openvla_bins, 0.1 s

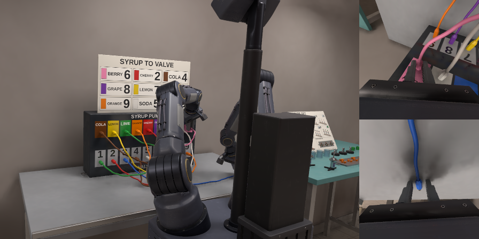R 300 263 1505, 35 81 47, -66 -14 74, 29. L 54 41 1569, -4 69 72, -81 40 -42, 14. Base. Camera 475, 5 -99 -14

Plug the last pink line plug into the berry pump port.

128 128 128 128 128 128 0 128 128 128 128 128 128 67 128 128 128
